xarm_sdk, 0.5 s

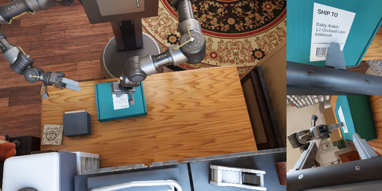R 466 -266 141, 34 92 -18, -7 -17 -98, 80. L 514 -75 78, 1 -38 -93, 2 -93 38, 0. Base. Camera 862 39 1160, -29 1 -96, 12 99 -3
right.set_servo_cartesian([466.4, -265.7, 140.6, -100.2, 0.2, -20.4])
right.set_gripper_position(617)
left.set_servo_cartesian([513.8, -75.5, 78.2, 157.9, -0.1, 1.5])
left.set_gripper_position(0)
base.move(0.0, 0.0, 0.0)

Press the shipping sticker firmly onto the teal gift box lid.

right.set_servo_cartesian([467.0, -265.8, 140.7, -100.2, 0.3, -20.4])
left.set_servo_cartesian([513.0, -75.4, 83.6, 157.9, -0.1, 1.5])
base.move(0.0, 0.1, 0.0)
